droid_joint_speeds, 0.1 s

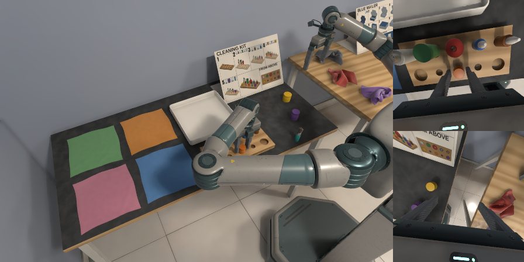R joints 81 48 -58 98 -93 115 -133, 612 -339 999, 0 0 -100, 0 -100 0, 128. L joints 83 58 -87 128 -95 90 -119, 474 282 853, 0 0 -100, -16 -99 0, 47. Torso joints 635. Base. Camera -34 849 1810, 56 -35 -75, -56 -83 -4

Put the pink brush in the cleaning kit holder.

[0.00, 0.00, 0.00, 0.00, 0.00, 0.00, 0.00, 0.00, 0.28, -0.02, 0.19, -0.01, 0.39, 0.25, 0.02, 0.63, 0.000, 0.000, 0.000, 0.00]
